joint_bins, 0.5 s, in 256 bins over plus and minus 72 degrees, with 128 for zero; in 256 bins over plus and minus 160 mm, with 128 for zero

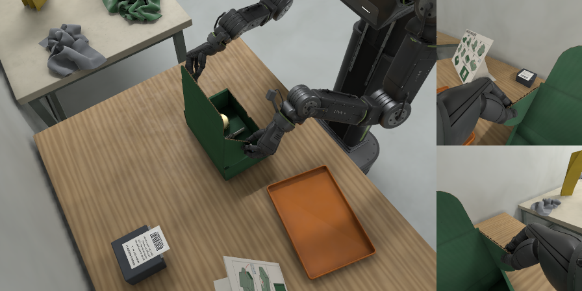R joints 14 15 -20 111 -6 -68 94, 584 -146 978, 55 52 -65, 64 -77 -7, 0, tips 13 32 104, 17 43 106, 4 43 104, -10 41 102, -24 40 92. L joints 13 12 -16 110 -5 -67 90, 586 150 978, 55 -52 -65, -65 -76 7, 0, tips 12 -32 105, 14 -43 105, 4 -43 104, -10 -42 102, -23 -40 92. Torso joints 802. Base. Camera 864 566 1872, -21 -45 -87, -85 52 -6

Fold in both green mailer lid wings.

113 121 114 125 78 139 178 0 128 128 128 128 127 127 128 129 128 128 128 128 128 128 128 114 124 112 126 78 140 183 0 128 128 128 128 129 127 128 128 128 128 128 128 128 128 128 128 128 128 128
